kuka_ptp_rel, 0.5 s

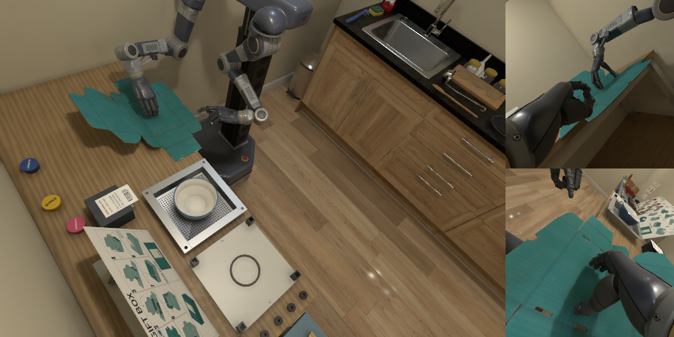R joints 3 24 -17 84 43 -95 -68, 444 -36 809, 0 0 -100, 1 100 0, 88, tips 15 -5 124, 21 98 126, 4 98 125, -12 98 122, -28 98 106. L joints 84 -35 0 106 70 -115 -116, 264 166 807, 56 -41 -72, -58 43 -69, 0, tips 33 -80 94, 29 -110 121, 6 -40 65, -10 -37 62, -22 -37 56. Torso joints 569. Base. Camera 866 847 1814, -49 -30 -82, -74 64 21

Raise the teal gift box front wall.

R: PTP_REL {A1 -0.08, A2 -0.92, A3 -0.20, A4 -4.20, A5 -0.41, A6 3.83, A7 -3.13}
R: GRIP(65.7)
R: SET_thumb({thumb_x 0.1, thumb_y 7.2, thumb_z 0.4})
R: SET_index({index_x -0.1, index_y -4.6, index_z 0.6})
R: SET_middle({middle_x -0.2, middle_y -3.0, middle_z -0.3})
R: SET_ring({ring_x 0.0, ring_y -1.9, ring_z 0.0})
R: SET_little({little_x 0.2, little_y -1.7, little_z 0.6})
L: PTP_REL {A1 -17.82, A2 -2.00, A3 4.35, A4 -23.21, A5 10.69, A6 12.73, A7 -19.66}
L: SET_ring({ring_x 0.0, ring_y -0.4, ring_z -1.8})
L: SET_little({little_x 0.0, little_y -0.9, little_z -1.1})
